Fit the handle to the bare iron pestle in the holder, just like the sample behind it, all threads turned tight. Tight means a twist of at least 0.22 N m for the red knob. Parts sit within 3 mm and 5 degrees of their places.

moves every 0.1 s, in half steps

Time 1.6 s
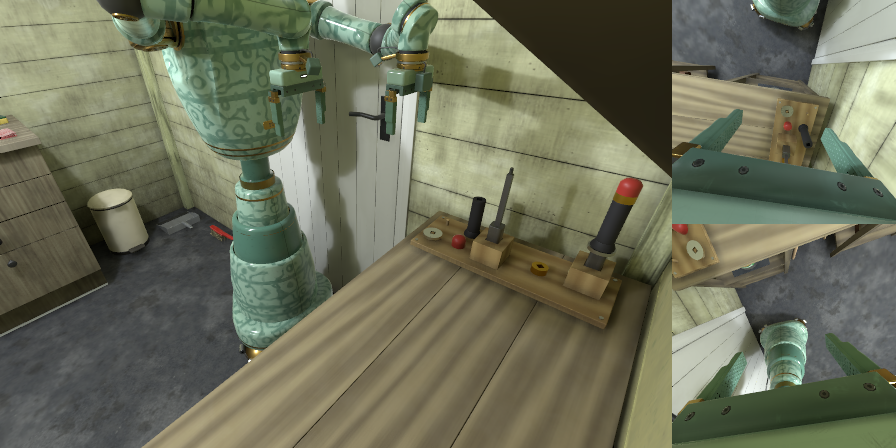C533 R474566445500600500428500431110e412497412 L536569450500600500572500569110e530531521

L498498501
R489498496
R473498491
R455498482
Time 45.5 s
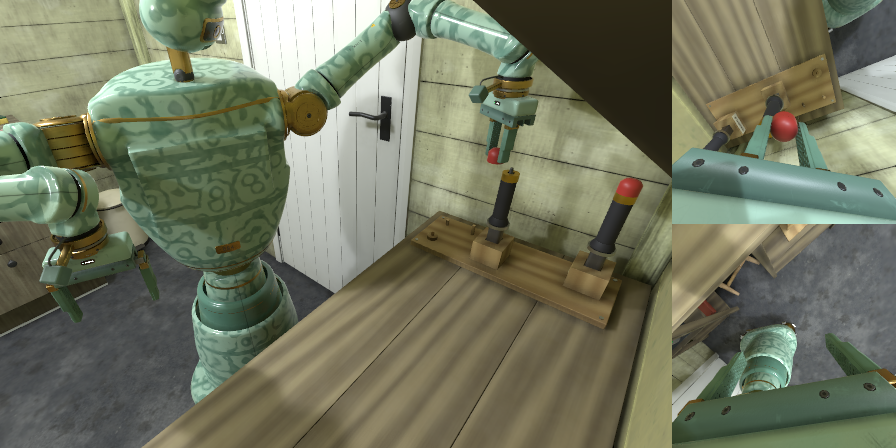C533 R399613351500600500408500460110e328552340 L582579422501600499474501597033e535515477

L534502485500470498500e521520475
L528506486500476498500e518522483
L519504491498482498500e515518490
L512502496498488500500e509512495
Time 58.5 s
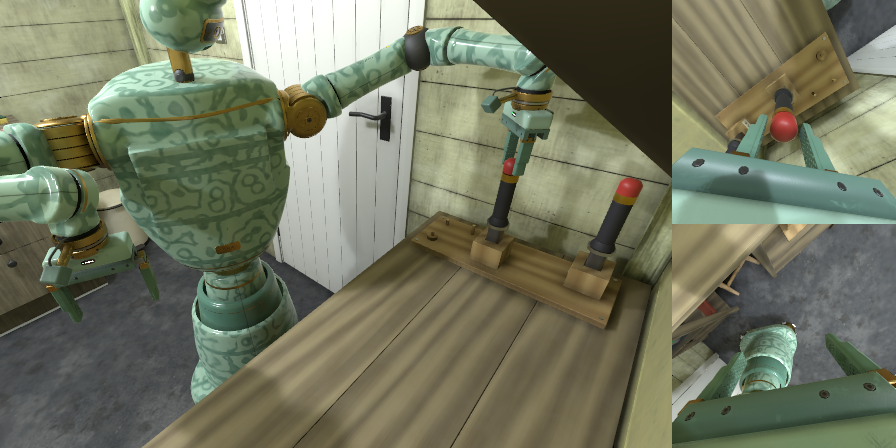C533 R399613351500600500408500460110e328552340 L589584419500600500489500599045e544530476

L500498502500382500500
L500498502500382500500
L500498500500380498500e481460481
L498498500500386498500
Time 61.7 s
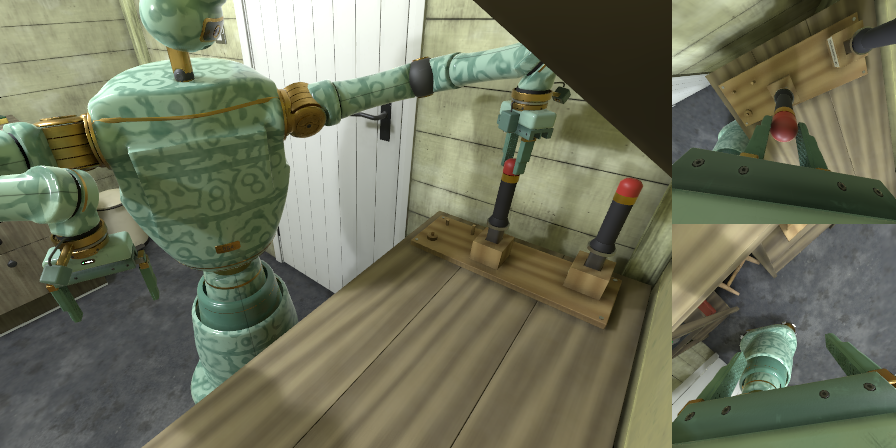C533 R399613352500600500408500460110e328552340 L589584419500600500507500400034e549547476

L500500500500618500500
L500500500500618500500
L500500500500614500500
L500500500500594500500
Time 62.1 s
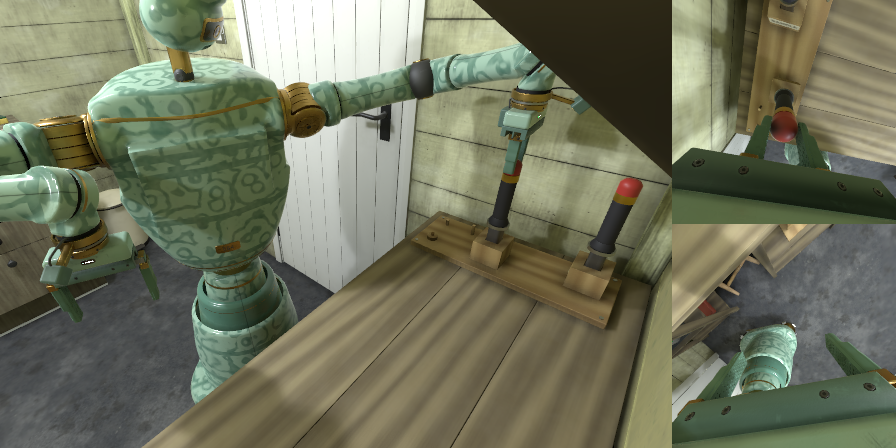C533 R399613352500600500408500460110e328552340 L589584419500600500427500431034e549548476

L500500500500564500512
L500500500500512500500
L500500500500460500500
L498498500500418500500
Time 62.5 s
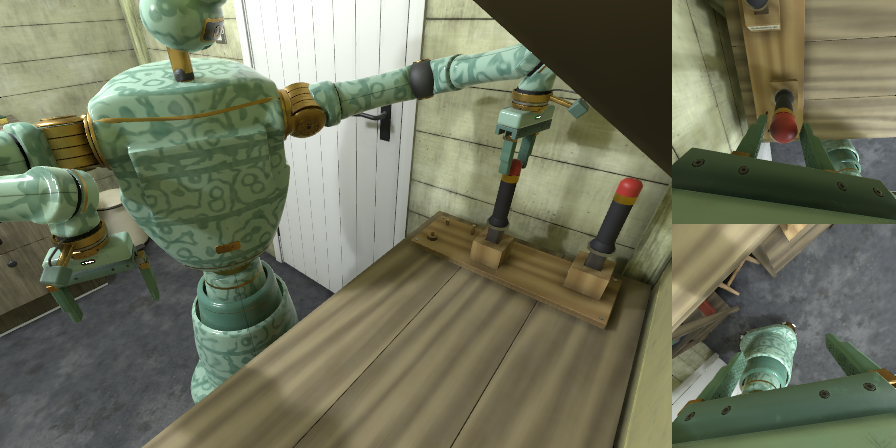C533 R399613351500600500408500460110e328552340 L589585419500600500415500447046e549548476

L498498502500392500500e500500500
L500498502500382498500
L500500500500380498500
L498498500500380500500
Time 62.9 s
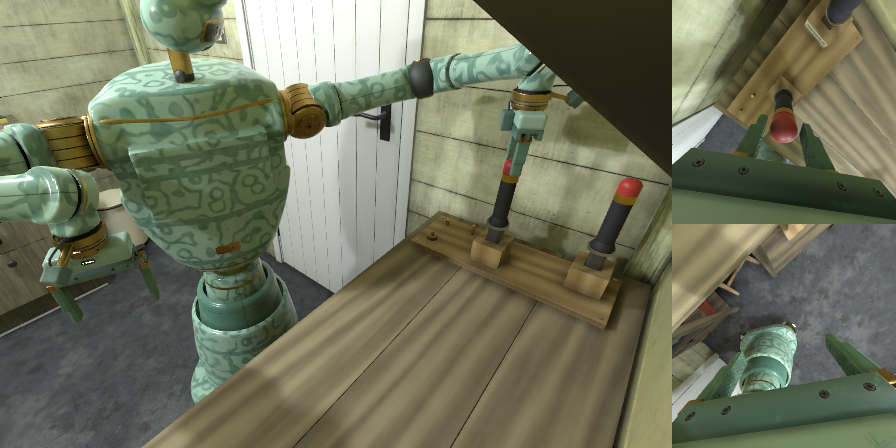C533 R399613351500600500408500460110e328552340 L589585419500600500490500401046e549547477

L498498502500380500500e500496500
L500500502500382500500
L500500502500382500500
L500498500500380500500
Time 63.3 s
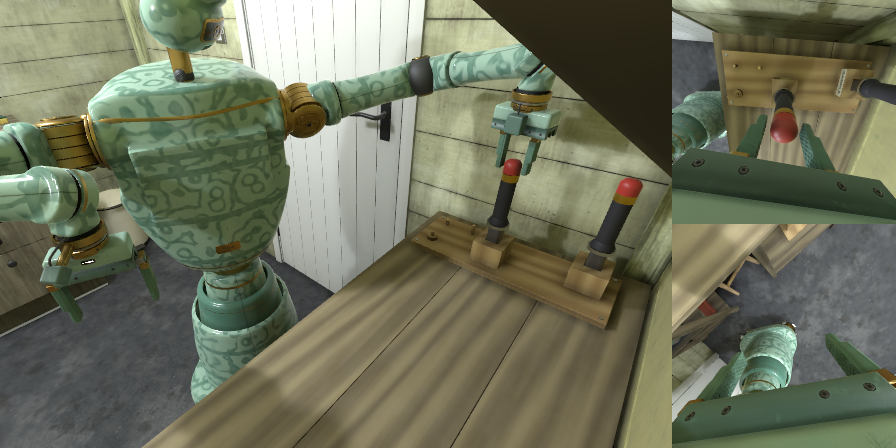C533 R399613351500600500408500460110e328552340 L589585419500600500571500430046e548546477

L498498500500380500500
L498498502500382500500e498488500
L500498502500382500500
L500500500500380500500
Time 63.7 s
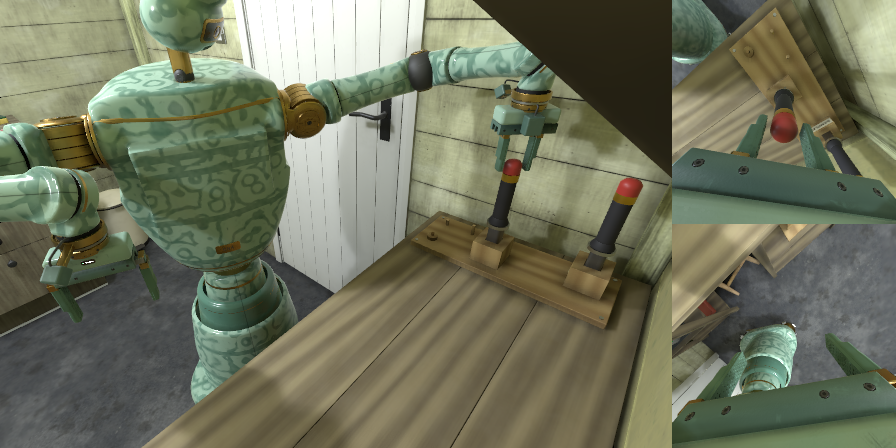C533 R399613351500600500408500460110e328552340 L589585419500600500600500501046e548542477

L498498500500380500500e496484501
L498498502500382500500
L500500502500382500500
L500498500500382500500
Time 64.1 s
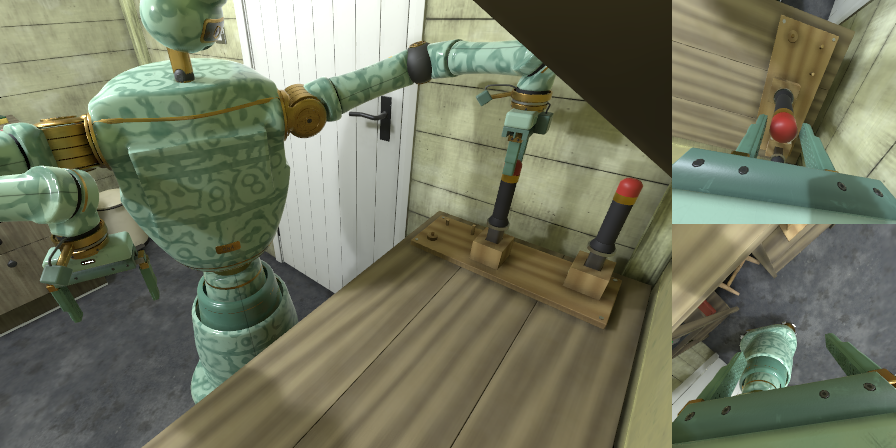C533 R399613351500600500408500460110e328552340 L589585419500600500552500585046e546537477

L500498500500380500500e489466496
L498498502500380500500
L500498502500382500500
L500498500500382498500
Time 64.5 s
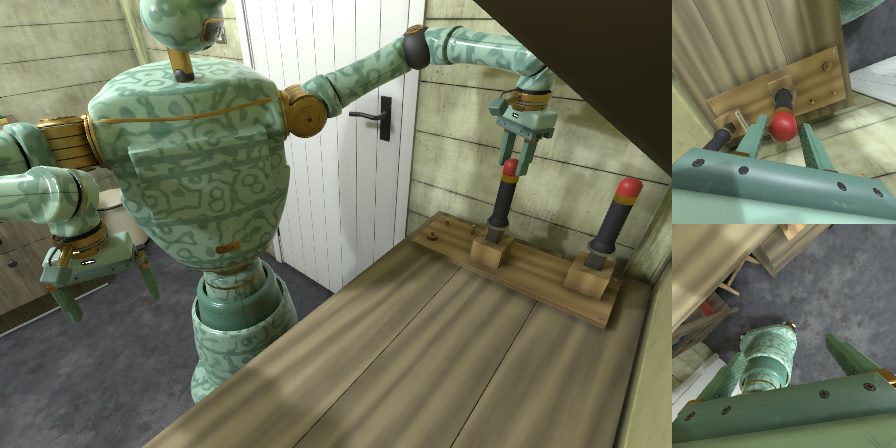C533 R399613352500600500408500460110e328552340 L589585419500600500466500594046e543528475

L498500500500382498500
L498498500500382500500e481458481
L500498502500386500500
L500498502500408500500
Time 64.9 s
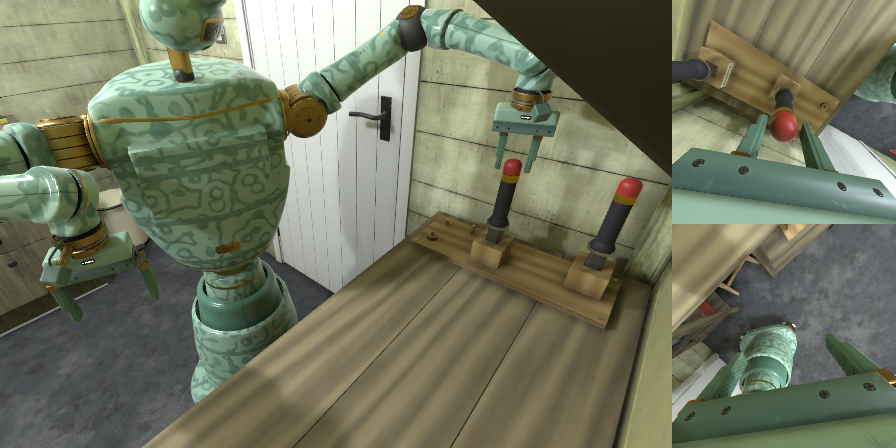C533 R399613351500600500408500460110e328552340 L589585419500600500406500533046e539518470

L500498500500434498500
L500498500500464498500
L500500500500488500500
hold
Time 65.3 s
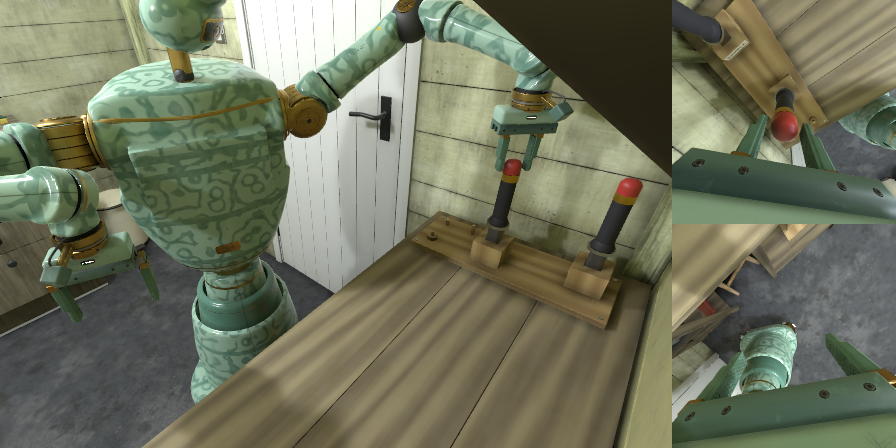C533 R399613351500600500408500460110e328552340 L589585419500600500400500502046e537515468

hold
L498498502500526500477
L498498502500554500500
L498500502500584500500
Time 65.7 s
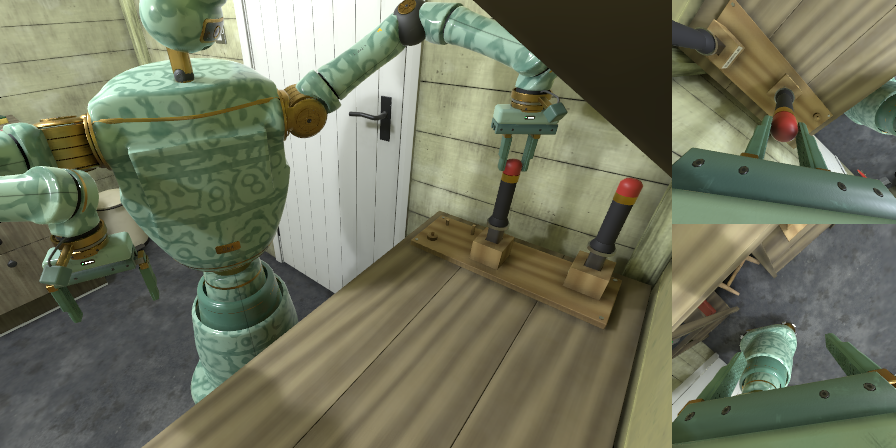C533 R399613351500600500408500460110e328552340 L589585419500600500402500520034e538517469

L500500500500608502500
L500500500500618502500
L498500500500618502500
L498500500500620502500e519552519
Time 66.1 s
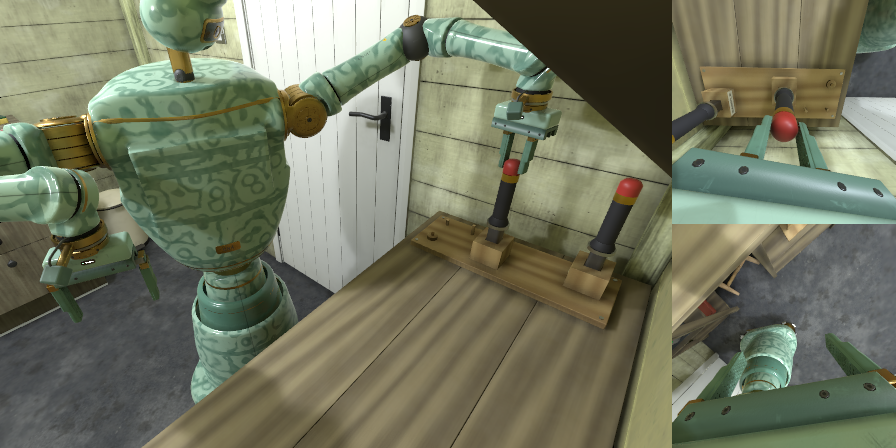C533 R399613351500600500408500460110e328552340 L589585419500600500450500587034e542526474

L498500502500620502500
L500500502498620502500
L498500500498620500500
L498500500500618500500
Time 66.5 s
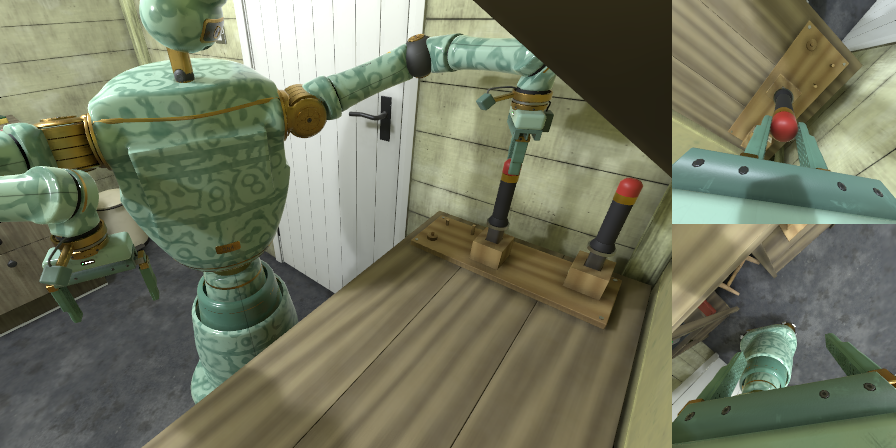C533 R399613351500600500408500460110e328552340 L589585419500600500538500593034e546536477

L498500500500618502500e510534501
L498500500500618502500
L500500500500618502500
L498500500500620502500
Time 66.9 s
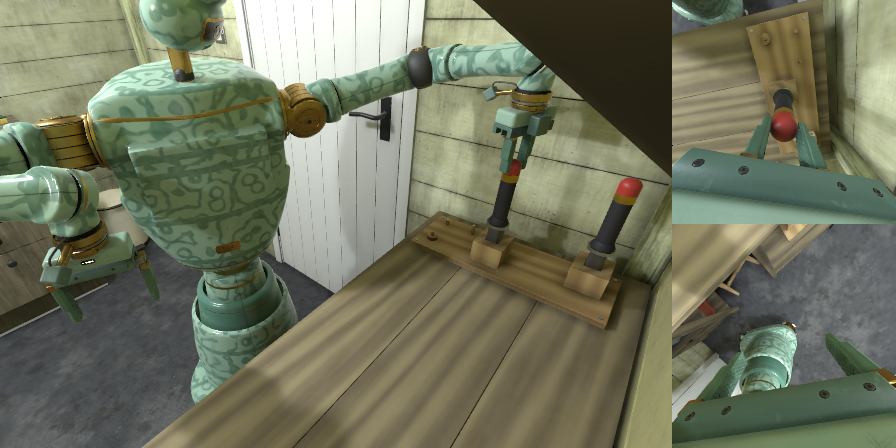C533 R399613351500600500408500460110e328552340 L589585419500600500595499530034e548541477

L498500500500620502500
L498500500500620502500
L498500500500620502500
L498500500500620502500
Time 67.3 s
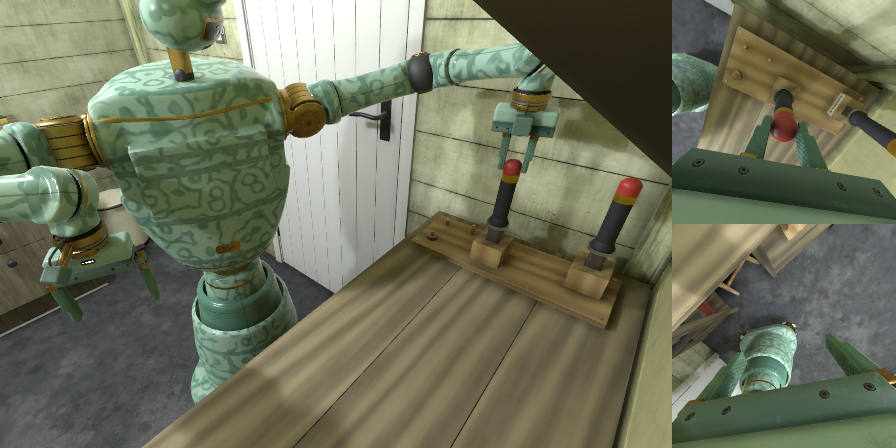C533 R399613351500600500408500460110e328552340 L589585419501600500582499443034e548544477

L498500500500618502500
L500500500500620502500e503512495
L500500500500620502500
L500500502500618500500
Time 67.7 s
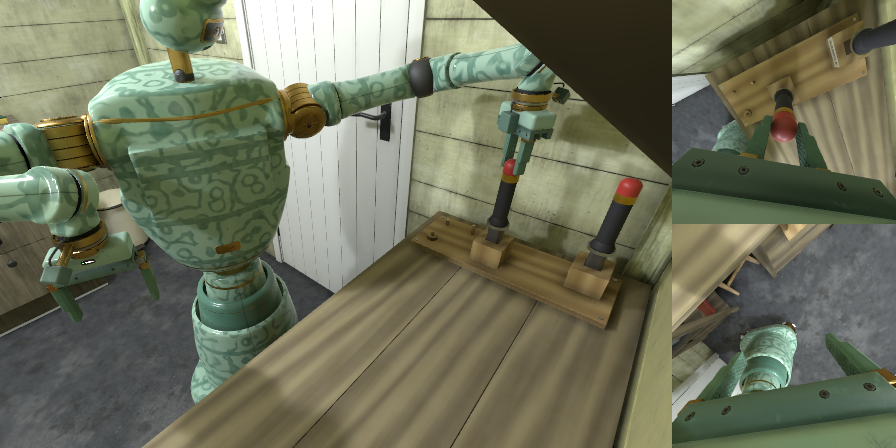C533 R399613352500600500408500460110e328552340 L589585419500600500507500400034e549547476

L500500502500618500500
L500500500500620500500
L500500500500616500500
L500500500500594500500
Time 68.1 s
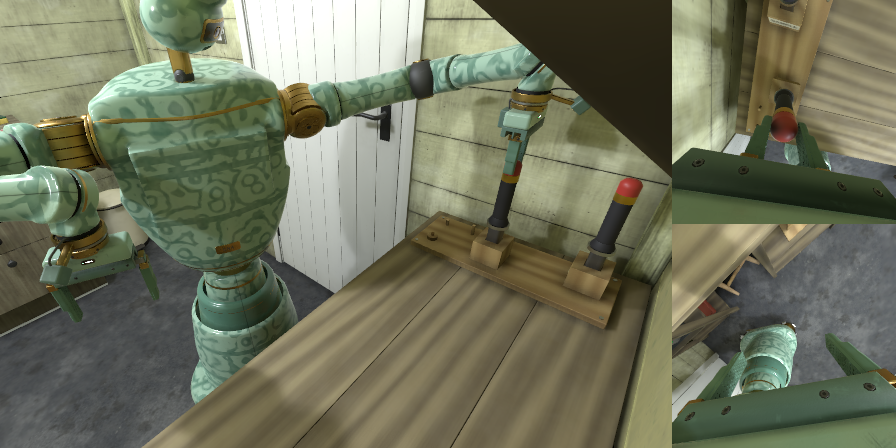C533 R399613352500600500408500460110e328552340 L589585419500600500427500432034e549548476

L500500500500562500512
L500500500500512500500
L500500500500462500500
L498498500500420500500e500504502
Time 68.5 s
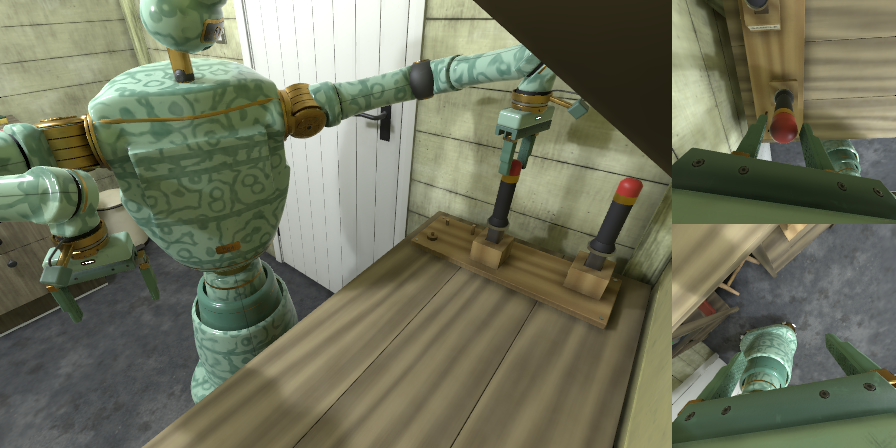C533 R399613351500600500408500460110e328552340 L589585419500600500419500441046e549548476

L498498502500394500500
L500500502500382500500
L500498500500382498500
L498498500502382498500
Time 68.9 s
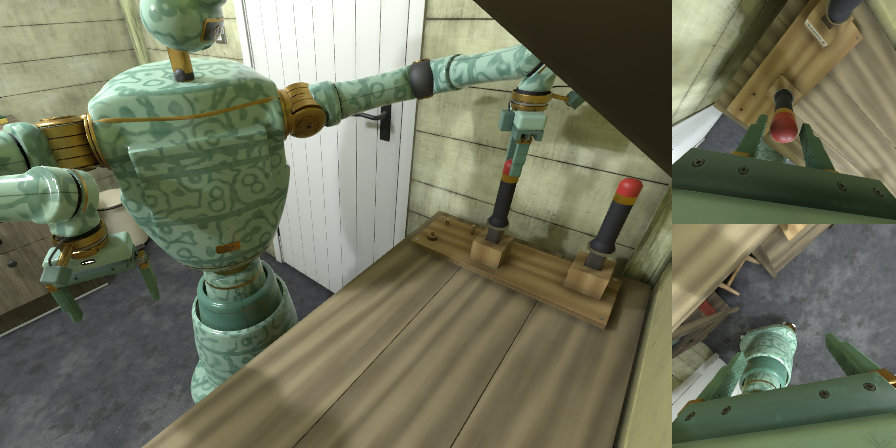C533 R399613351500600500408500460110e328552340 L589585419500600500490500401046e549547477

L498500502502382500500
L500500502500382500500
L500498500500382500500e498496500
L500498500500382500500
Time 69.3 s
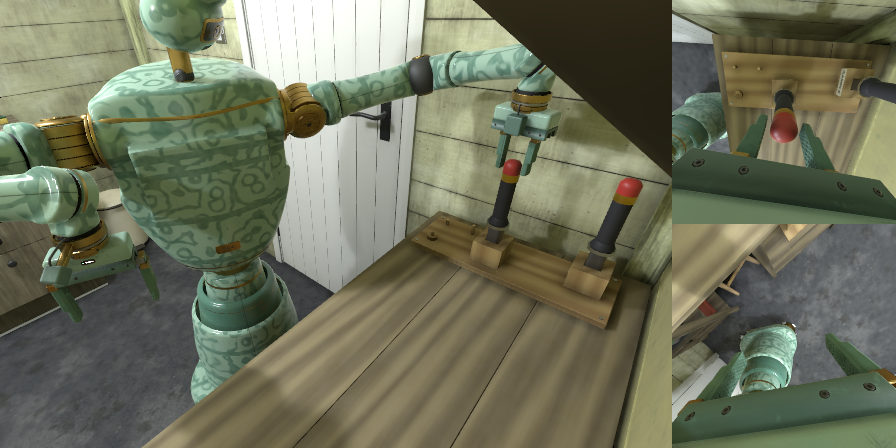C533 R399613352500600500408500460110e328552340 L589585419500600500570500429046e548545477

L500500500500382500500
L498498502500382498500
L498498502500382498500
L500498502500380500500e496484501
